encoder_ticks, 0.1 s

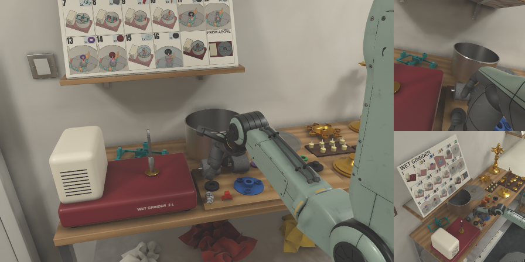R joints 39 -11 114 -2 -59 37, 456 -270 83, 36 12 -92, 37 -93 3, 23, tips 22 27 128, 22 85 130, 8 52 89, -13 48 79. Torso joints 789. Base. Camera 115 381 562, 45 -78 -43, -87 -49 -3
2495,1920,3343,2020,1379,2465,23,22,27,128,22,85,130,8,52,89,-13,48,79,789,0,0,2048

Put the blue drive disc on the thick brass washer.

2583,1892,3346,2068,1404,2397,24,22,26,129,23,86,131,8,52,89,-13,48,80,789,0,0,2048
